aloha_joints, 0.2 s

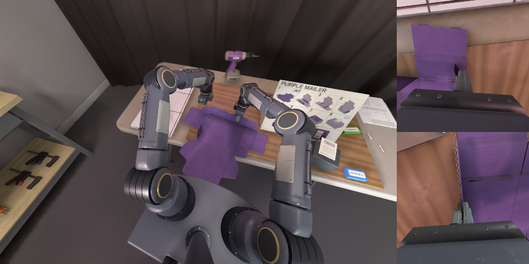R joints -11 80 19 42 -40 72 -52, 626 5 58, -3 0 -100, -100 7 3, 2. L joints 11 63 16 59 -39 63 -78, 629 231 72, 0 0 -100, 100 -7 0, 0. Torso joints 502. Base. Camera 37 28 761, 48 20 -85, 39 -92 0
[0.192, 1.107, 0.286, 1.023, -0.686, 1.106, -1.368, 0.00, -0.194, 1.405, 0.340, 0.729, -0.702, 1.253, -0.911, 0.02, 0.502, 0.000, 0.000, 0.000]

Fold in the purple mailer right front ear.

[0.186, 1.046, 0.275, 1.169, -0.692, 1.043, -1.304, 0.00, -0.192, 1.409, 0.337, 0.732, -0.702, 1.244, -0.901, 0.00, 0.502, 0.000, 0.000, 0.000]
